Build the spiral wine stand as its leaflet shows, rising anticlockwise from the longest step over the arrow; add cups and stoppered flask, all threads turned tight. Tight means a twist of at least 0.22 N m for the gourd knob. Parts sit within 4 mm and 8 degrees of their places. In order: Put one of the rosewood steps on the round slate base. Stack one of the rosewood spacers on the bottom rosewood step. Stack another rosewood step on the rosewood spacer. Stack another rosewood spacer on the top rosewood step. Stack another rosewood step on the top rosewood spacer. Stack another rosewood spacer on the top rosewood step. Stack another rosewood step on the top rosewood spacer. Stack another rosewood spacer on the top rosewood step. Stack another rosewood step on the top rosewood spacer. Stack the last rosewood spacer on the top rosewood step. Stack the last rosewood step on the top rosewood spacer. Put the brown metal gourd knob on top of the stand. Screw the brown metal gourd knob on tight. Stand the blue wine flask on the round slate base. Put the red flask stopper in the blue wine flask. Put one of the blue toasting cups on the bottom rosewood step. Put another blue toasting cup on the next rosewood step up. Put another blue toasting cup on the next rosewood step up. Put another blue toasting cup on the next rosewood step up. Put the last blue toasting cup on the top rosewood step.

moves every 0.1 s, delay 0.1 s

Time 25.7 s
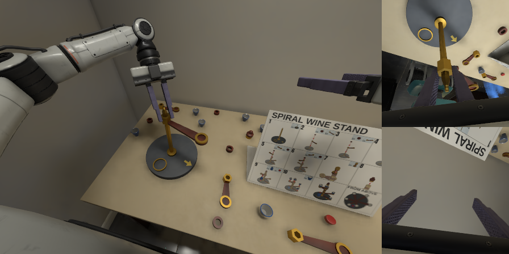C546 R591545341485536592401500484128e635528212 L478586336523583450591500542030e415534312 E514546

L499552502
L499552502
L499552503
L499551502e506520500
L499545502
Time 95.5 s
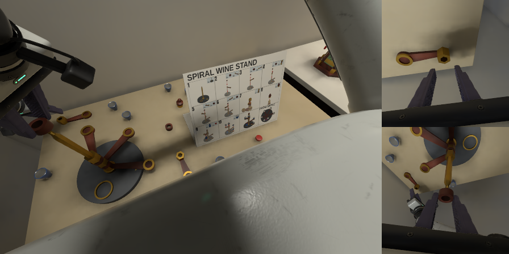C557 R421558287446584506489500401032e527496312 L345621344477584550409500459043e380542242 E477557

R500500500
R500501500 L500501500
R500508500 L500507500
R500516500 L500515501500501500500
R500520500 L500518501
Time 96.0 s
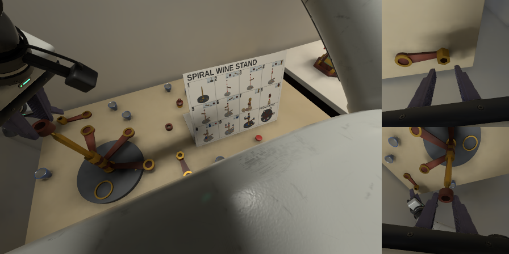C557 R421561287446584506489500401032e526498313 L345624345477584550409500459043e381544243 E477557

R500522500e497505503 L500517500
R500526499e496506503 L500515500
R500532499e494511503 L500511500500500500460
R500541500e493516504 L500507500500500500460
R500545501e492519504 L500503500500500500460
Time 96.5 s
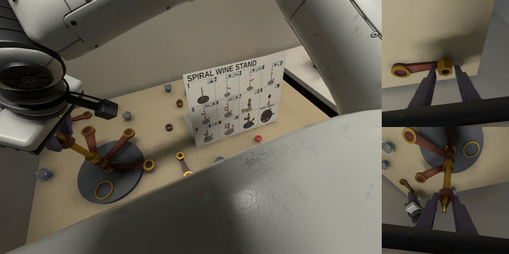C557 R421579286446584506489500401032e523504315 L345632345478584550409500460043e383548245 E477557

R500542500e491519503
R500536499e492517502
R501527500e495513502 L500499500500500500471
R501517501500500500515e498509502
R500508500e499504501
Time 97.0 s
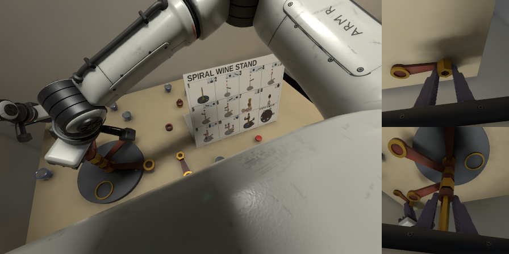C557 R421597287446584506489500401032e520512316 L345632345478584550409500460030e383548245 E477557

hold
hold
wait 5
L500499499
hold
hold
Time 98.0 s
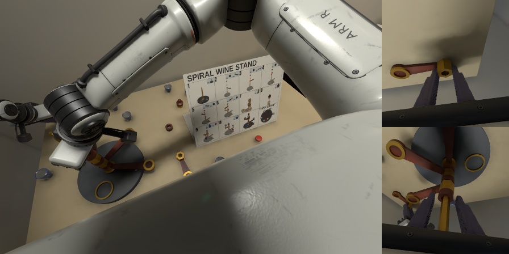C557 R421597287446584506489500401047e519513316 L346632345478584550409500460030e383548245 E477557

hold
R510496500 L502487499500502500500
R520493500 L505475498500505500500
R523491504 L510471495501510499500
R522491510 L514476493500515499500
R524491518500500499500e528490508 L515479492500518500500e490490482
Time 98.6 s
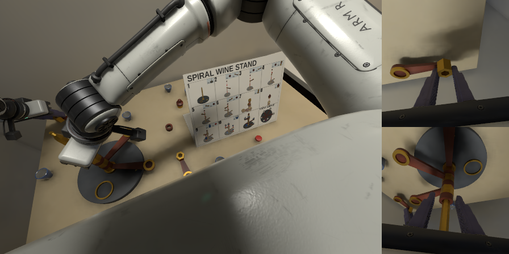C557 R429594288446584506489500401047e528510319 L348623343484584552405500470030e378543238 E477557

R528490525499500498500e534488508 L517481492500519500500e491491483
R532488531499500497500 L517482491500519500500
R534487537500500497500 L517484490500518500500
R534487540500500497500 L516485490500518500500
R533487541500500497500 L517485491500519499500
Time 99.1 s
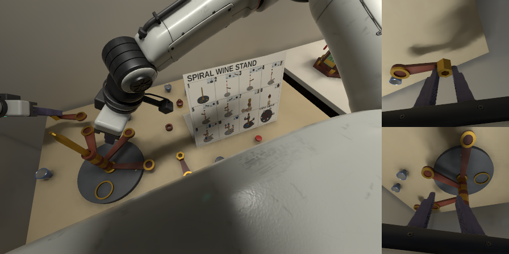C557 R446587305448586506489500401047e551506324 L358613338502584555400499505030e374540229 E477557

R532487542500500497500 L517486490500519499500
R532487542500500497500e536502499 L516486490500519500500
R531487542500500497500e532503498 L516486490500519500500
R531488542500500497500e529504497 L517485490500518500500
R532488542499500497500 L516486489500518500500
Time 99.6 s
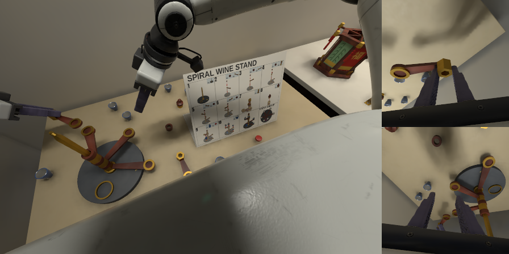C557 R463580328453588505489500401047e571508324 L367605333522584550409500541030e373539227 E477557

R531488541500500497500 L516486489500519500500
R526490534500500497500 L516485489500519499500
R519492526 L516486489500518499500
R510496515 L516486489500518500500e501493508
Re500496499 L516486488500519500500e502492508
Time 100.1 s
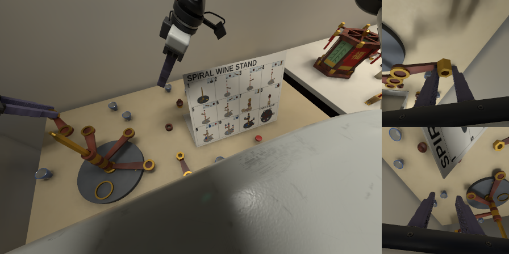C557 R477574347456590504489499401047e579511323 L377596326540583538431500573030e374537229 E477557

R500500500 L515485488500519500500
R500499499 L515486488500518500500
L515486488499518500500
L515486488499519500500
L515485488500519500500
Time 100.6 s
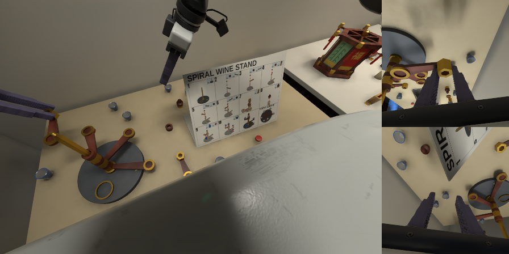C557 R477574347456590505489500401047e579510323 L385589319551584521462500592030e376535234 E477557

R500500500 L515485488500518500500
L514486488500518500500
L514486488500519500500
L514486487500519500500
L514486487499518500500e506490510
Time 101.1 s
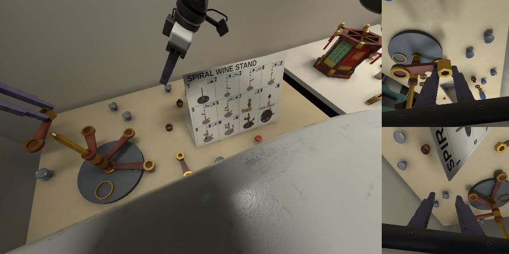C557 R477574347456590505489500401047e579510323 L393582313554584504493499600030e378532239 E477557

L514486488499518500500
L513485488500519500500
L513485488500519500500
L513486487500518500500
L513486487499518500500
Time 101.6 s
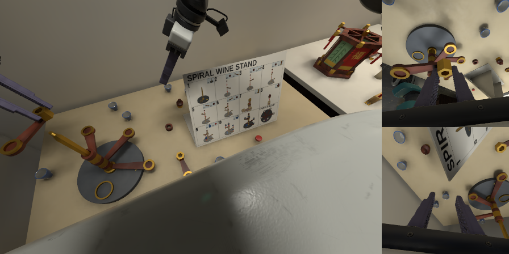C557 R477574347456590505489500401047e579510323 L401573306552584483532499595030e381527244 E477557

L512485488499519500500e508488509
L512485489500519499500e508479507
L512486488500518499500e508472505
L512486488500518500500e509472504
L512485488500519500500e511473504
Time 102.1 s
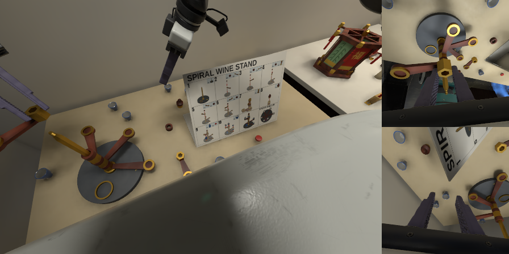C557 R477574347456590505489500401047e579510323 L407566300544584467560500580030e385516248 E477557

L512486488500519500500e512473504
L511486489500518500500e513474504
L511486489500518500500e514475503
L511487489499518500500e515477503
L512487489499518501500e515478502
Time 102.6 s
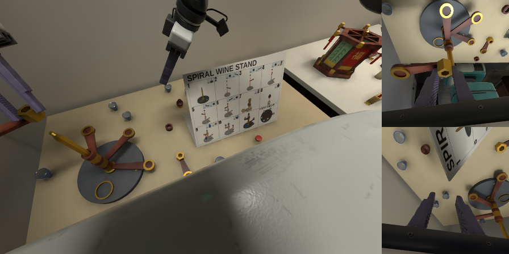C557 R477574347456590505489500401047e579510323 L414558293528584453587500550030e393502249 E477557

L512488489500519500500e514479501
L512490488500519500500e512482499
L512492488500518500500e510486499
L512495489500517500500e507490499
L512500490500516500500e505494500
